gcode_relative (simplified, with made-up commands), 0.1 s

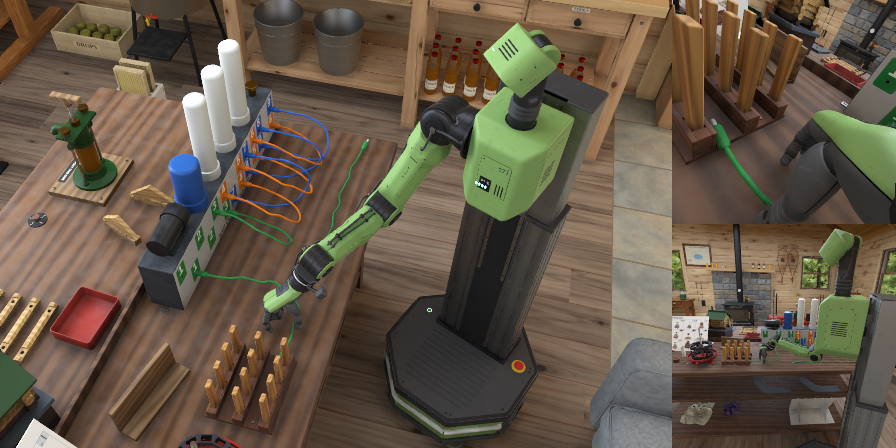R 554 -303 815, 16 15 -98, 75 -66 2, 41, tips 18 2 126, 16 74 126, 6 44 72, -10 40 64. Base. Camera 1198 396 2345, -50 -40 -76, -63 78 0

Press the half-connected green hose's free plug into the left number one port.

G91 G1 X-0.7 Y1.0 Z1.7 A0.1 B-0.3 C0.3 S0.0
M100 (thumb) -1.3 -22.5 2.5
M100 (index) -1.4 23.3 4.1
